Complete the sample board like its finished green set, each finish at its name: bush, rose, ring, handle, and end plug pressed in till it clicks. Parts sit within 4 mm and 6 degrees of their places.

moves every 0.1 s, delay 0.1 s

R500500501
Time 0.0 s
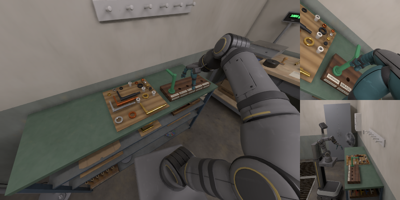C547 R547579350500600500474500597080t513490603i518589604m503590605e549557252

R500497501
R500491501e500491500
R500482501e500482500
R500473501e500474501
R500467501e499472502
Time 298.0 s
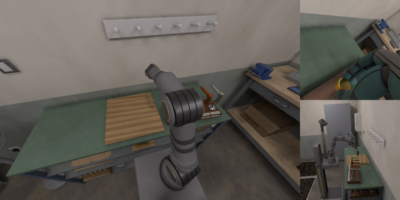C547 R529616379503600501587497549018t513522604i518552606m504552605e522552290

R559484478499517501500
R561490479499517501500
R560494478499516501500
R557499477499515501500
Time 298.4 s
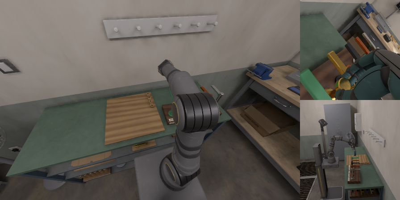C547 R548611372501600500595499531018t513522604i518552606m504552605e527550285

R550504478499514501500
R535512483500510501500
R520516490
R508514496
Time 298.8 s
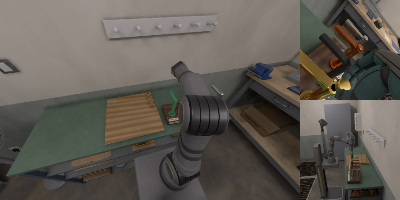C548 R563609368500600499598500518018t513522604i518552606m504552605e531545285

R503508499
hold
hold
hold
hold
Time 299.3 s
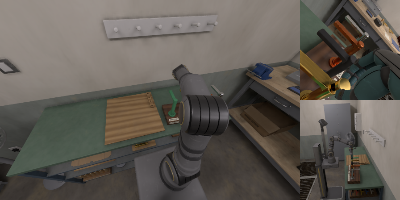C547 R565616364500600500599500517018t513522604i518552606m504552605e531549282

hold
hold
R499500501
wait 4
R503503502
R504506503t503517495
R504507503
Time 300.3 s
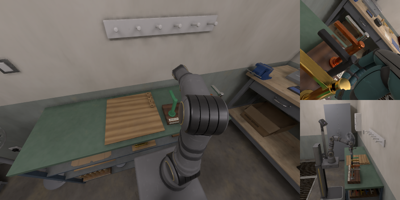C547 R565616365500600500599500517018t513522604i518552606m504552605e531549282

R502506502
R501506501
R501506500
R501506500
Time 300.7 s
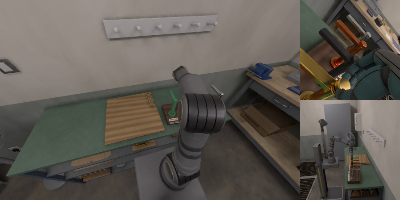C547 R566618365500600500599500517018t514522604i518553606m504552605e530549284

R500506500
R500506501
R500505501
R500504500
